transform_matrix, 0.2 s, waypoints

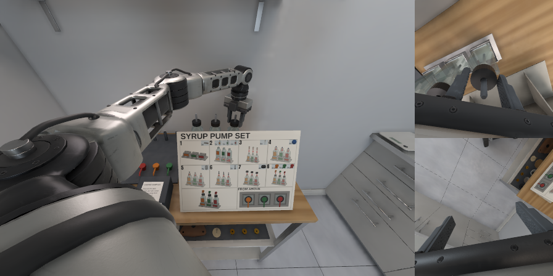R 371 -284 432, 0 0 -100, 0 100 0, 110. L 584 352 187, 0 0 -100, 7 -100 0, 50. Base. Head 44 40. Camera 101 60 544, 55 54 -64, 70 -71 0
right matrix: -1.000 0.001 0.000 0.371 0.001 1.000 0.000 -0.284 0.000 0.000 -1.000 0.432; gripper: 0.110
left matrix: 0.997 0.073 -0.003 0.584 0.073 -0.997 0.003 0.352 -0.003 -0.003 -1.000 0.187; gripper: 0.050
base: 0.000 0.000 0.000
head: 0.776 0.690

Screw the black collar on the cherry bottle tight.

left matrix: 0.996 0.091 -0.003 0.584 0.091 -0.996 0.003 0.352 -0.003 -0.003 -1.000 0.187; gripper: 0.057
head: 0.773 0.690
